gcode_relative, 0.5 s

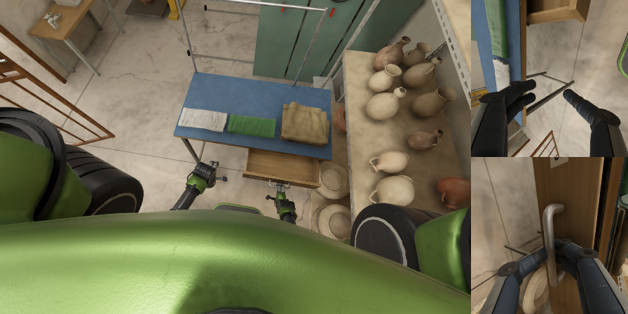R 343 -224 717, 82 0 -57, 57 0 82, 0, tips 0 -4 143, 12 4 145, -12 4 145. L 339 163 886, 61 0 -79, -79 0 -61, 42, tips 0 30 146, 12 -29 147, -12 -29 146. Base. Camera 88 8 1800, 35 6 -94, 16 -99 0

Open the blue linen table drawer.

T1 G91 G1 X-17.7 Y0.6 Z0.0 A0.2 B0.3 C0.0 S0.0
T2 G91 G1 X0.0 Y0.0 Z0.0 A0.0 B0.0 C0.0 S42.1
